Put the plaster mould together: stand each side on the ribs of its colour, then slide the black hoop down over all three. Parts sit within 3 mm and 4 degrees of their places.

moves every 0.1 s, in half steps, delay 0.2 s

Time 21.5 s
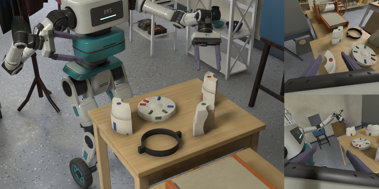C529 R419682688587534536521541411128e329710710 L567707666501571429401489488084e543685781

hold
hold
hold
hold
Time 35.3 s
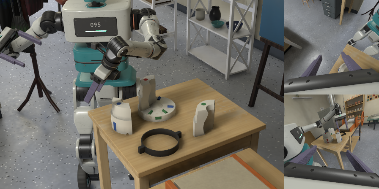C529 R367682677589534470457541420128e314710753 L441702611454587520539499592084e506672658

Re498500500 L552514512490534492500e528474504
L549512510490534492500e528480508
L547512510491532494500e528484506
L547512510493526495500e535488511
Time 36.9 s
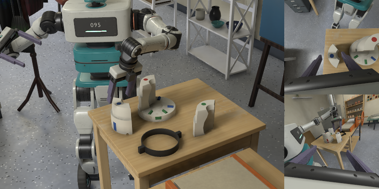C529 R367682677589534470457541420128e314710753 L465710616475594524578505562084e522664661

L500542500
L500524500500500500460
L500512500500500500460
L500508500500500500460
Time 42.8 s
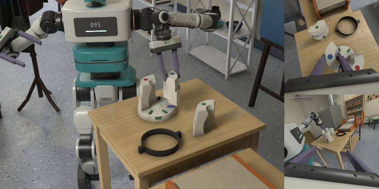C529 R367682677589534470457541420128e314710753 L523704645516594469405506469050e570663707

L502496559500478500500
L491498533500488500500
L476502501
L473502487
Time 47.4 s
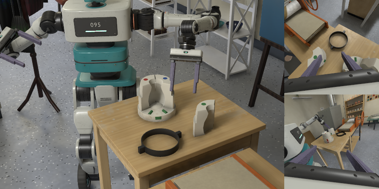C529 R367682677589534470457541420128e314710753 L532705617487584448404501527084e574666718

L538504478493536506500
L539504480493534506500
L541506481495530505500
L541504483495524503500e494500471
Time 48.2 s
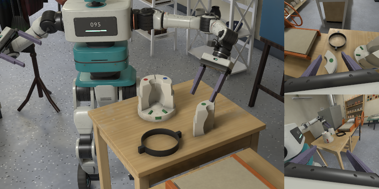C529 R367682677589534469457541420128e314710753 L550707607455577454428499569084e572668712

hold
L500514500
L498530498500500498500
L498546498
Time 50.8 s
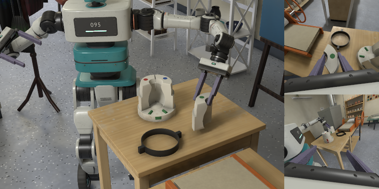C529 R367682677589534470457541420128e314710753 L549711606462577449420500560052e572668714

L477482497500464502500
L477484497500464502500
L475484497498466502500
L475486497498466502500
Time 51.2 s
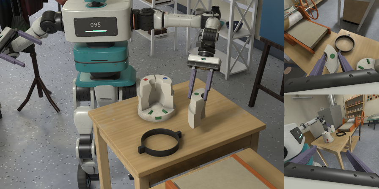C529 R367682677589534470457541420128e314710753 L544707605478577441406500535052e573667718

L475488499500464502500
L473490499500464502500
L473492499498464502500
L473492499498464502500
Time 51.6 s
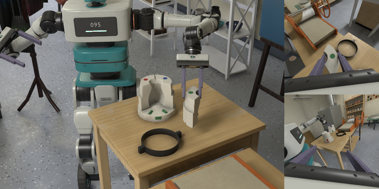C529 R367682677589534470457541420128e314710753 L539705604494577436400500509052e573667715

Re500500498 L474494501500464502500e484492452
L474494501500464500500e479490447
L476494501500464500500
L474496501498466502500
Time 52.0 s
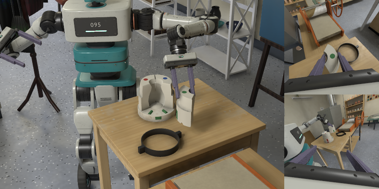C529 R367682677589534470457541420128e314710753 L534704604510577437401499484052e570666707

L474498503498464502500
L472498504500464500500
L472498504500464500500
L472498504500464500500
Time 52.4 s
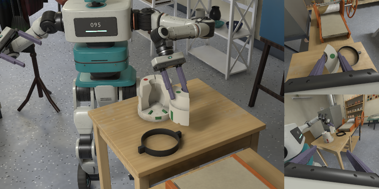C529 R367682677589534470457541420128e314710753 L528704604529577443411499454052e564666694

L472496504500466500500
L472496504498466500500e448488448
L472498504498464500500e447474452
L471498506498464500500e446460458
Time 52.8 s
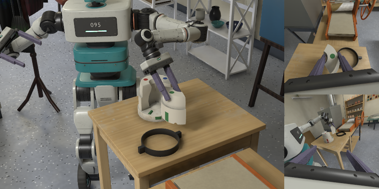C529 R367682677589534470457541420128e314710753 L521704605544577453427500432052e554665681

L471496506500466500500e445460463
L471496506500466500500e442462465
L471496506498464500500e440460470
L474498512498464498500e444466475
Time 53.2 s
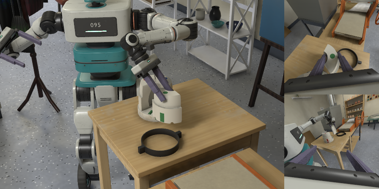C529 R367683677589534470457541420128e314710753 L516704606554577465446500416052e542658671

L477496519498466498500e447464481
L483498528500466500500e459468488
L491496537500464500500e468470494
L495496544498464500500e477472499
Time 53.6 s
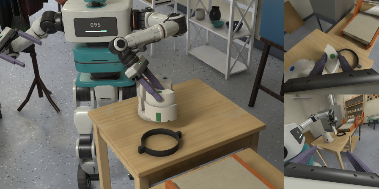C529 R367682677589534470457541420128e314710753 L510704609562576483475499403052e529650666

L496496550498468500500e488476502
L496496558500478500500e500472508
L495496562500486500500e505462515
L495498554e506462517
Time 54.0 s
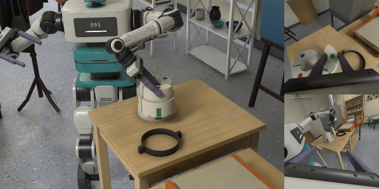C529 R367682677589534470457541420128e314710753 L509704619564577499500499400052e524644666

L496498540e503470514
L498498521e500482508
hold
hold
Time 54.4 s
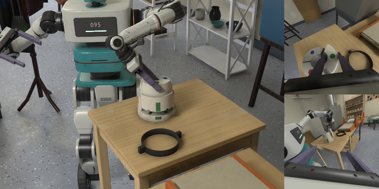C529 R367682677589534470457541420128e314710753 L508704630564577502504499400052e526637669

hold
L499500506
L499506513502500498500e494490501
L499514516502498498500e488482502
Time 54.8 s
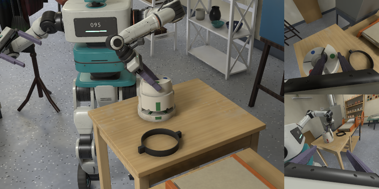C529 R367682677589534470457541420128e314710753 L508704630564577502504499400052e526636670

L497518517e489482504
L497520515e491488504
L499518513e492494500
L499514506e496498499
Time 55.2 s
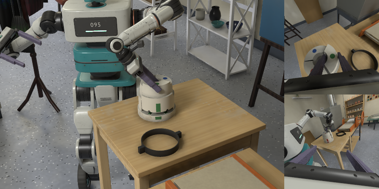C529 R367683677589534470457541420128e314710753 L508708634565576503505500400052e525633670

L498510502e495502497
L498506502
L500504502500500500512
L500502502
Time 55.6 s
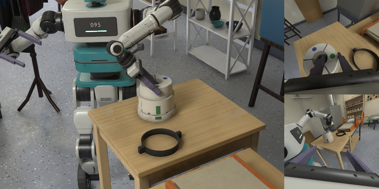C529 R367682677589534470457541420128e314710753 L508712635565576503505500400052e524633670

hold
hold
hold
hold
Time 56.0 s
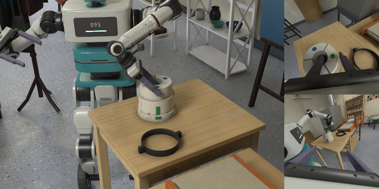C529 R367682677589534470457541420128e314710753 L508712635565576503505499400064e524633670

L498484500
L498464498
L499448494500502498500
L504446491500506500488
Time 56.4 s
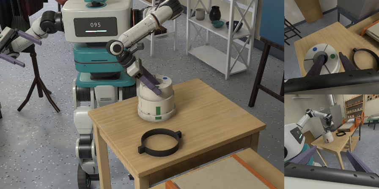C529 R367682677589534470457541420128e314710753 L508710635565576503505500400064e524633670

L512460481500518500500
L520480471500530500500
L520490469500534500500
L519494472500534500500
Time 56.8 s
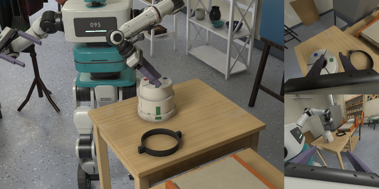C529 R367682677589534470457541420128e314710753 L509700632565576497495499400053e525628674

L515496472500536498500
L515498474500536498500
L515496474500536500500
L513496475500536500500
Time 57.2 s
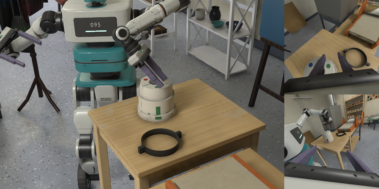C529 R367682677589534470457541420128e314710753 L513699625562576479468500405052e532628677

L513498475502536500500e536500527
L513498475502536500500
L513498475500536500500
L513500475500534500500
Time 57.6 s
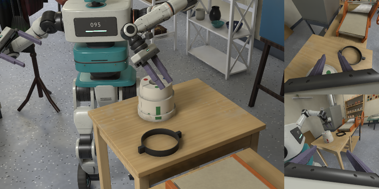C529 R367682677589534470457541419128e314710753 L516698620554576464443501418052e540628683

L513502475500534500500
L512504477500536500500
L510506478500536502500e550542532
L510508478500536502500
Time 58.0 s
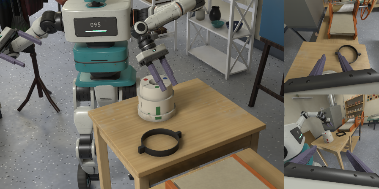C529 R367682677589534470457541420128e314710753 L519698614542576451423501436052e550631689

L512512479500536500500
L510512481498536498500
L506514482500536500500
L506516482500536500500
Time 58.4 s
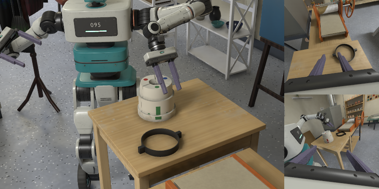C529 R367682677589534470457541420128e314710753 L521700609526576441408500460052e559640697

L506518482500536500500e527540529
L505520485500536500500e524540528
L505520487500536500500
L506520489500536500500
